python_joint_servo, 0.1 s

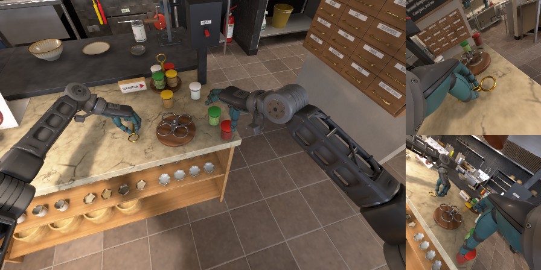R joints 75 19 -67 76 78 -47 -8, 653 81 199, 18 29 -94, 49 80 34, 96, tips 15 -12 123, 24 105 124, 6 106 125, -10 40 66. L joints 57 48 -44 47 107 -79 -68, 625 428 41, -5 -21 -98, -55 82 -15, 10, tips 15 -35 124, 24 -59 126, 7 -60 125, -10 -41 58. Torso joints 330. Head 16 52. Camera 233 21 626, 60 17 -78, 27 -96 0
right.servo_j([1.315, 0.323, -1.172, 1.333, 1.369, -0.817, -0.139])
right.gripper.move(0.096)
right.move_thumb(0.015, -0.012, 0.123)
right.move_index(0.024, 0.105, 0.124)
right.move_middle(0.006, 0.106, 0.125)
right.move_ring(-0.010, 0.040, 0.066)
left.servo_j([0.999, 0.841, -0.777, 0.819, 1.862, -1.378, -1.191])
left.gripper.move(0.010)
left.move_thumb(0.015, -0.035, 0.124)
left.move_index(0.024, -0.059, 0.126)
left.move_middle(0.007, -0.060, 0.125)
left.move_ring(-0.010, -0.041, 0.058)
torso.move(0.330)
head.move(0.277, 0.900)

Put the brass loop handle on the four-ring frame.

right.servo_j([1.315, 0.322, -1.172, 1.332, 1.370, -0.817, -0.140])
right.move_index(0.023, 0.106, 0.124)
right.move_ring(-0.010, 0.040, 0.067)
left.servo_j([0.973, 0.833, -0.728, 0.814, 1.929, -1.352, -1.085])
left.gripper.move(0.000)
left.move_thumb(0.017, -0.048, 0.120)
left.move_index(0.022, -0.050, 0.123)
left.move_middle(0.006, -0.053, 0.122)
left.move_ring(-0.010, -0.042, 0.056)
